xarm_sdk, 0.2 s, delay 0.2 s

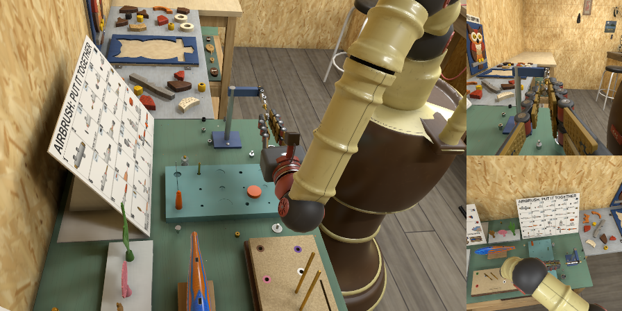R 434 161 169, 6 -100 -4, -100 -6 7, 13. Base. Camera 634 855 713, -13 -72 -68, -99 9 10
arm.set_servo_cartesian([434.3, 160.6, 168.8, 118.6, -85.4, -25.0])
arm.set_gripper_position(81)
base.move(0.0, 0.0, 0.0)

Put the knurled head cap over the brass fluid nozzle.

arm.set_servo_cartesian([431.2, 147.2, 168.6, 92.6, -83.7, 1.0])
arm.set_gripper_position(59)
